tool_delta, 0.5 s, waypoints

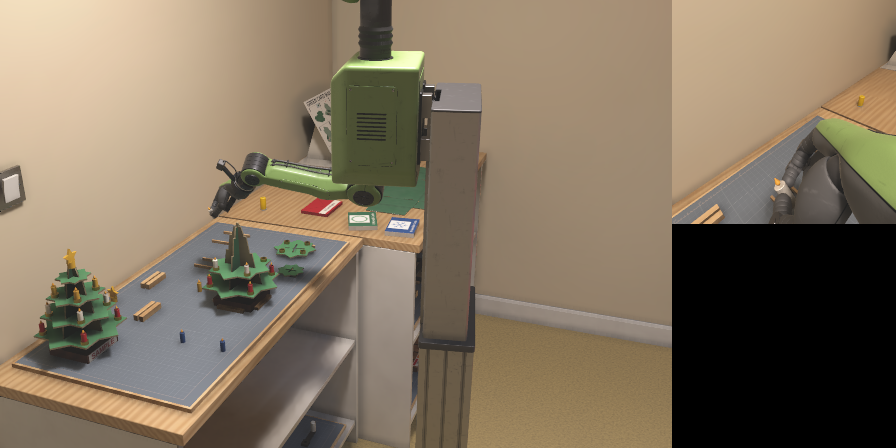R -349 749 1884, -56 82 -13, -15 6 99, 1, tips 18 34 106, 19 56 107, 6 44 68, -10 41 60. Base. Camera 949, 0 38 92, 100 1 0

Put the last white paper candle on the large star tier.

R501500501500498501499t500501499i500497499m500500500r500499500 B500500465
